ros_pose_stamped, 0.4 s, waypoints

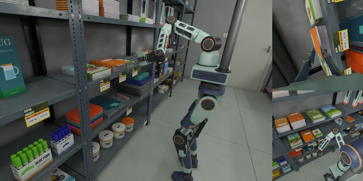R 590 205 1026, 96 2 -27, -27 0 -96, 24. Base. Camera -66 1200 1263, 45 -81 -38, -86 -51 5
pose: {position: {x: 0.5897, y: 0.2054, z: 1.0257}, orientation: {x: -0.567, y: 0.560, z: -0.423, w: 0.431}}
gripper: {position: 0.0237}
base: {forward: 0.0000, left: 0.0000, turn_left: 0.000}

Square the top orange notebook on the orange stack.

pose: {position: {x: 0.5933, y: 0.2057, z: 1.0249}, orientation: {x: -0.566, y: 0.559, z: -0.424, w: 0.432}}
base: {forward: 0.0001, left: -0.0002, turn_left: 0.000}
